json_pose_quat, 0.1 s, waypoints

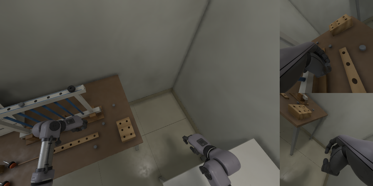R 288 -292 106, 0 0 -100, 94 35 0, 7, tips 16 31 108, 22 62 110, 5 44 74, -11 40 66, -27 38 59. L 465 333 63, 1 0 -100, -51 86 0, 11, tips 15 -33 124, 21 -59 125, 5 -60 125, -12 -41 57, -27 -39 52. Base. Head -6 60. Camera 226 -8 854, 50 -6 -87, -11 -99 0
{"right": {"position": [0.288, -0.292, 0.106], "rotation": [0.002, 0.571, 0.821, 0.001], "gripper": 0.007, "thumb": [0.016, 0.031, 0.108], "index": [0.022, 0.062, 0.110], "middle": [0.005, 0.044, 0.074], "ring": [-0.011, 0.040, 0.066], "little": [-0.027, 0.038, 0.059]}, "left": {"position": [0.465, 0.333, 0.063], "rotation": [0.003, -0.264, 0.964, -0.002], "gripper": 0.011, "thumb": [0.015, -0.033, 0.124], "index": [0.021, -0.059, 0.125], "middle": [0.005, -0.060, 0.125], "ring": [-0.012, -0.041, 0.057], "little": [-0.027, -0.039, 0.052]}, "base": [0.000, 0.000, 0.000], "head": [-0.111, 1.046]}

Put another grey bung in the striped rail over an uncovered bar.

{"right": {"thumb": [0.015, 0.030, 0.108], "index": [0.022, 0.061, 0.110]}, "left": {"position": [0.450, 0.338, 0.114], "rotation": [0.001, -0.261, 0.965, -0.001], "gripper": 0.000, "thumb": [0.017, -0.055, 0.116], "index": [0.020, -0.048, 0.121], "middle": [0.005, -0.049, 0.120], "ring": [-0.012, -0.042, 0.056]}, "head": [-0.108, 1.046]}
